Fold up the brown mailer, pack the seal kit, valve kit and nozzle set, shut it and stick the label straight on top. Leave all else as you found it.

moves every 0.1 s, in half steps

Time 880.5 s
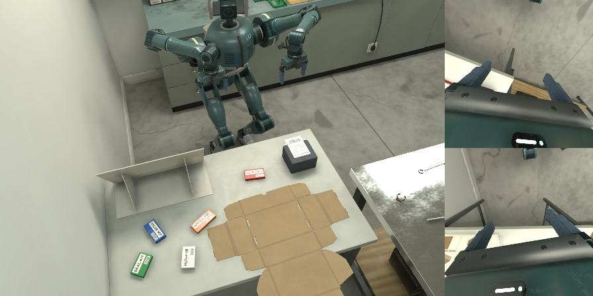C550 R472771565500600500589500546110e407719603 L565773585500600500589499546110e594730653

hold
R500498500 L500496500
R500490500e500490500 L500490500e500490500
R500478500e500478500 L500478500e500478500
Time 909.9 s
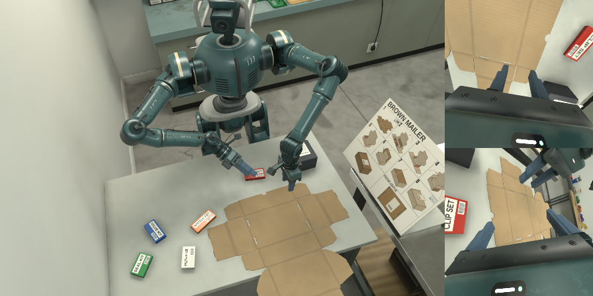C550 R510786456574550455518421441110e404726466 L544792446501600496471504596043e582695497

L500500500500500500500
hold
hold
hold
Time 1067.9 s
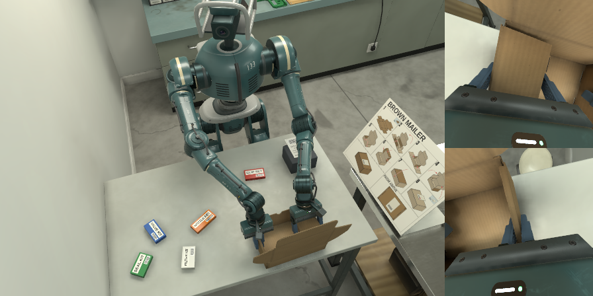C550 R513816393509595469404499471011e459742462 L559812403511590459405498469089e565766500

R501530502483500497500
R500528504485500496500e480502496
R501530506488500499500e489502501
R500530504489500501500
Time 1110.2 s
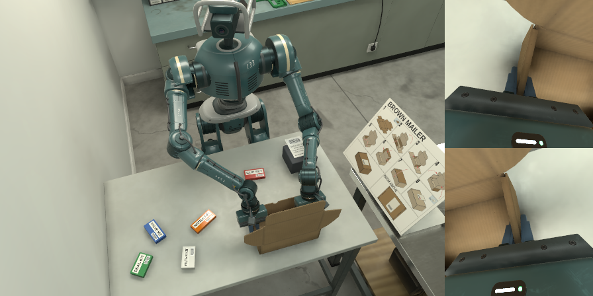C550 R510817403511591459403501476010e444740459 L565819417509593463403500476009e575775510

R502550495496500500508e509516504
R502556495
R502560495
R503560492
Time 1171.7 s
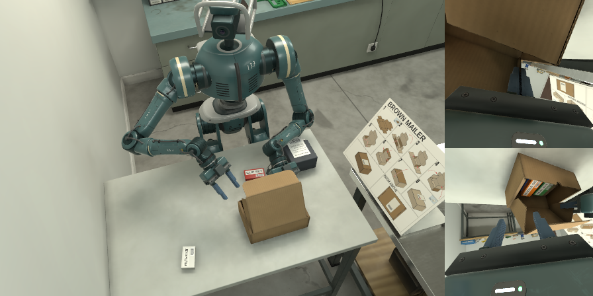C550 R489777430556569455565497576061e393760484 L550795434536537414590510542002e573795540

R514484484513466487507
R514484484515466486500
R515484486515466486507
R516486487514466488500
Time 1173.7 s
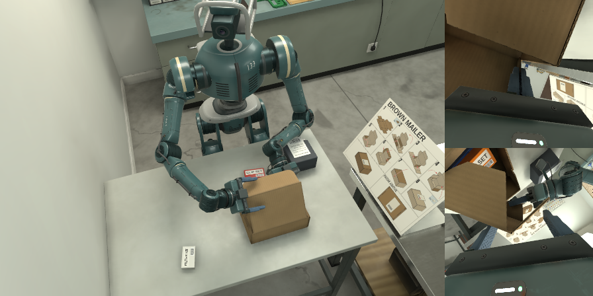C550 R514774427580545540480458588095e429759466 L550796434536536414590511542002e573795540

R499504503502500499496
R499502503502500499496
R499502503501498502496
R501502502501498502496 L502500499501498497500
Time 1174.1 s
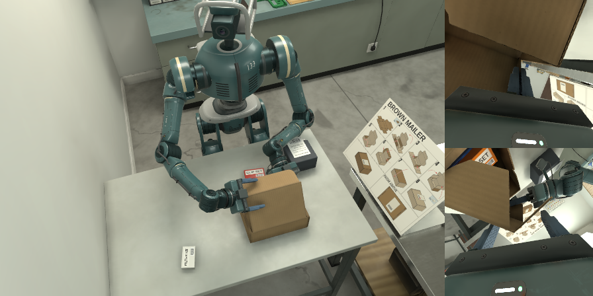C550 R514774427580545540480458588088e429759466 L550796434535536414590511542002e573795541

R501502502503500501496
R499500503503500501496
R499500503500498500496
R499500503500498500496
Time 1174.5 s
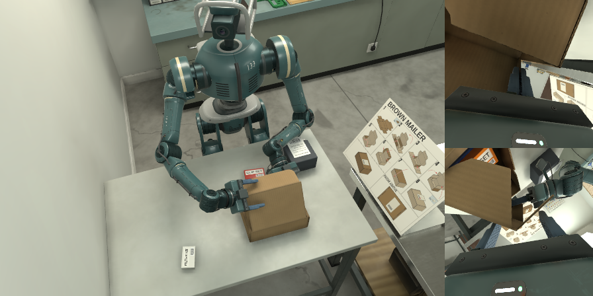C550 R515774427580545540480458588080e429759466 L550795434535536414590511542002e573795541

R498502501501500502496
R498502501503500501496
R498502501503500501497
hold
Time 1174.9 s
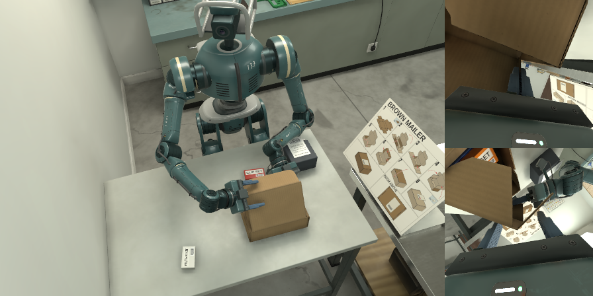C550 R515774427580545540480458588074e429759466 L550795434535536414590511541002e574795541

hold
L502502499501498497518
hold
hold
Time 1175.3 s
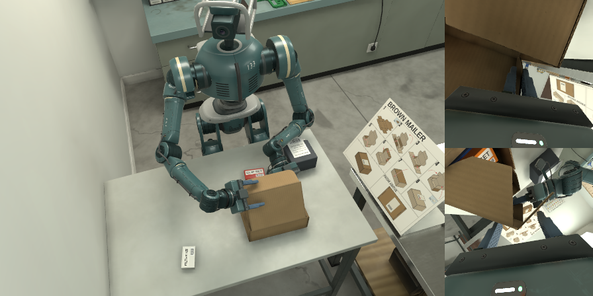C550 R515774427580545540480457588074e429760466 L551796434536536414590510542016e574795541

L499498498502498499500
hold
hold
L503498505501506497500
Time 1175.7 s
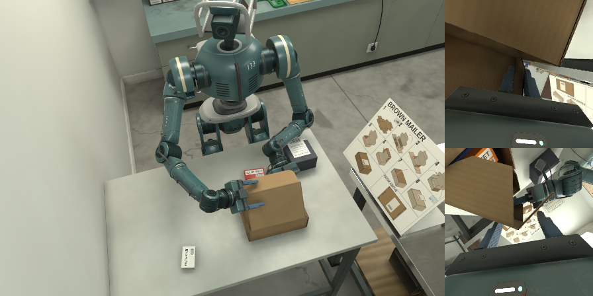C550 R515774427580545540480457588074e429759466 L551795434536536414590510542020e573795540

L506494512504514496500
L506488526511522495505
L499482538514526493500
L497478547518526491507
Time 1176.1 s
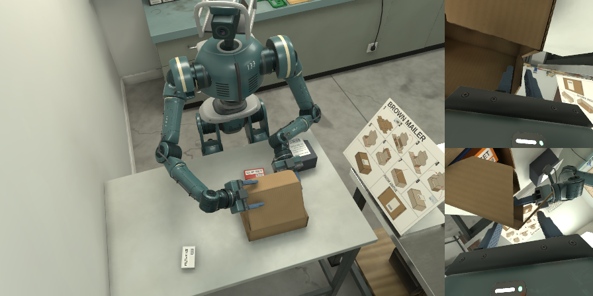C550 R514774427580545540480457588074e429759466 L551793439526541412595503530025e582793544

L495478547522526491500
L502476539522528491504
L515474530522528491500e564456499
R501502502493500499496 L530474520521528492503
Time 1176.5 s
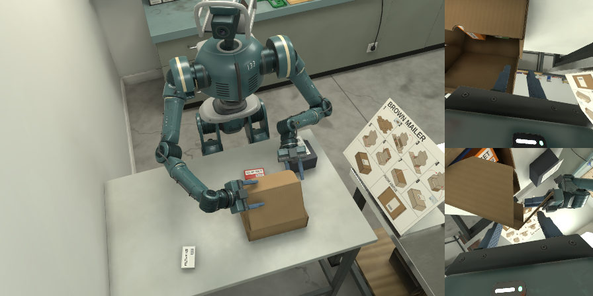C550 R514774427580545540480457588074e429759466 L552788448511553416599493509036e594786546

R501506502485500496500 L544474516520528495500
R501510502475498495495 L547476512518526495500
R499514503470498493500 L543478510516522496500
R497516504467500492496 L530484505513514498500
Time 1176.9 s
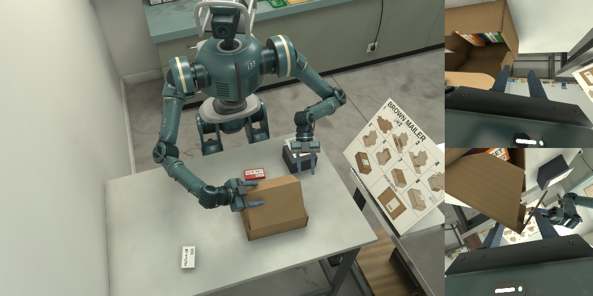C550 R515776428581549532478476594063e426762468 L562782451498564423599489488039e607774548

R497516504467500492500 L514492502
R498516505467500492496
R498518505466500490500 L502502499500500500500
R497522508466500490496
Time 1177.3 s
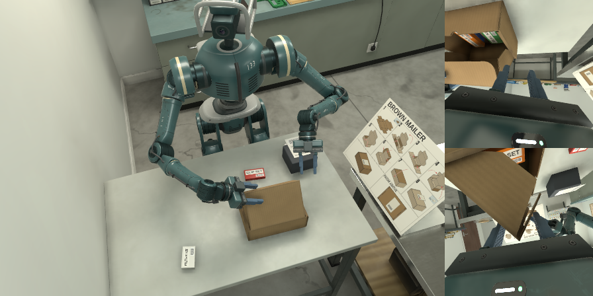C550 R514779429585549519477501597055e420766473 L563782451497565424598489486039e609772548

R497524508465500493500
R496526511465500493496
R496526511467500492500
R496528513467500492496e470520529
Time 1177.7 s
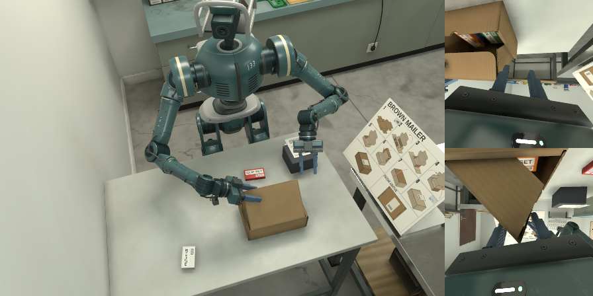C550 R514784431588548507478527594048e414771479 L563782451497565424598489486039e609772548

R497530513468500494500
R496532513470500493500
R496532511472500494500
R497526508480502496500
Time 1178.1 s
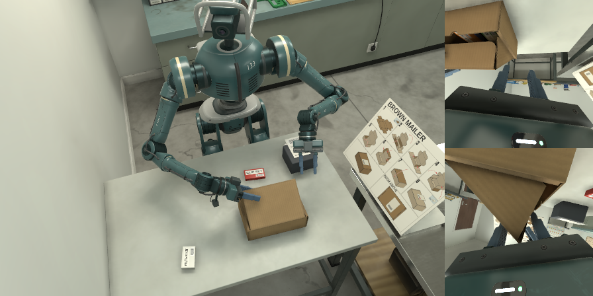C550 R513789434590544498480546586048e409776485 L563782451497565424598489486039e609772548

hold
R499506498498500501500
hold
hold
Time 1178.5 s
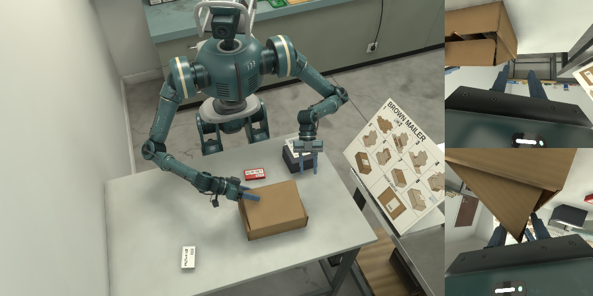C550 R513790434590543495480550584048e408777486 L563782451497565424598489486039e609772548

R496508504495502498497
R494514510490504498507
R494516514496504500500
R494516514505502502519
